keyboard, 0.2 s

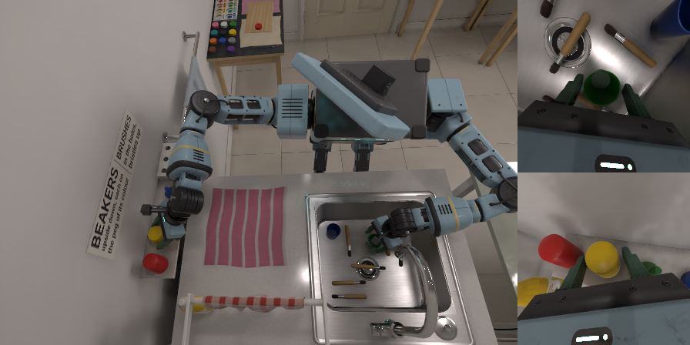R -413 861 230, -66 70 -26, -36 0 93, 64. L 323 1180 268, -25 97 -8, -33 -1 94, 71. Base. Camera 1975, -10 89 45, 99 11 0

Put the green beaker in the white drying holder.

L> x3
